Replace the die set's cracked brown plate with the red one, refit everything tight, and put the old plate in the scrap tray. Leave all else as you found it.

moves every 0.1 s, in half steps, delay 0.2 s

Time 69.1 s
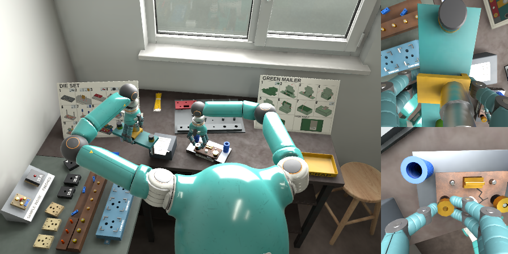C544 R506789520500600499590500457017t500482646i512516646m488516647e576719497 L434747495499600500546501589065t500541645i512459646m488459646e395701433

R492474492502562501500t500514495i500490497m500490497
R481482488502584501500t500512496i500491497m500491497e486484498
R475490483500594500500t500512495m500490496e477488497
R473496482498598499500t500514495i500489496m500488496e471494496
R474502480500596500500t500515493i500488495m500487495e476496496
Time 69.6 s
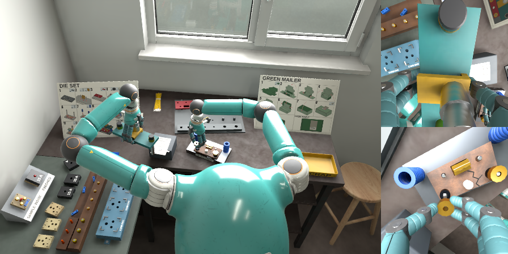C544 R502785517499600500550500413017t500482646i512516646m488516647e574716497 L434747495499600500546501589065t500541645i512459646m488459646e395701433

R475506483500596500500t500516493i500487495e476500496
R478514484500598500500e477504497
R481520488500598500500e482508497
R488526488500598500500e486512498
R494528493500596500500e490512498
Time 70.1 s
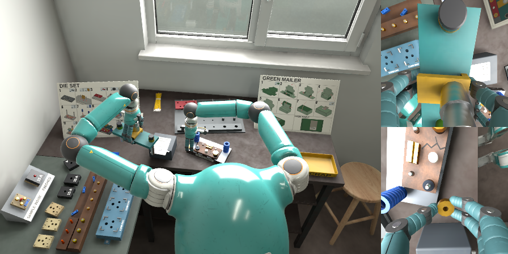C544 R496788513499600499463499407017t500483645i512516646m488516647e568717496 L434748495499600500546501589065t500541645i512459646m488459646e395701433

R499532497500596500500e494514499
R500530500500596500500e496512498
R503532499500598500500e498512499
R501528498500592500500
R502532496500564500500
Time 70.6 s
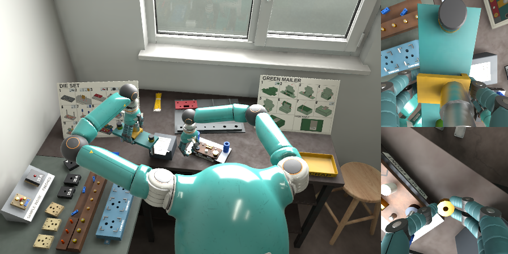C544 R495796513499600500404499470017t500483645i512516646m488516647e566720495 L434747495499600500546501589065t500541645i512459646m488459646e395701433

R501526498500534500500
R500516500t500513495i500489496m500488495
Rt500511496i500491497m500490496
hold
hold
